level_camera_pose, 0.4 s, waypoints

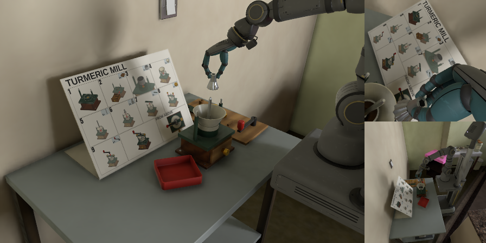R 116 380 947, -1 100 0, -97 0 23, 9, tips 12 29 104, 19 52 105, 3 50 105. Base. Camera 640, 2 50 86, 100 -5 0
R529595487499600500403500523009t500500500i500500500m500500500 B500500500

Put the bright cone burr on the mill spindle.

R527591478499600499405499530000t503520492i498485494m500495498
